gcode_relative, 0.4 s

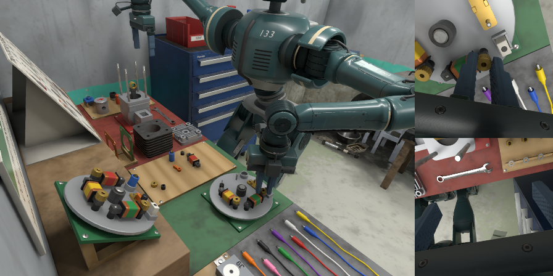R 356 -322 259, 0 0 -100, 0 -100 0, 110. L 365 332 59, 0 0 -100, -75 66 0, 17. Base. Camera 805 614 525, -54 -64 -54, -78 62 5

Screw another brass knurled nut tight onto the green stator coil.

T2 G91 G1 X-0.4 Y0.2 Z-0.1 A0.2 B-0.1 C-47.8 S0.0
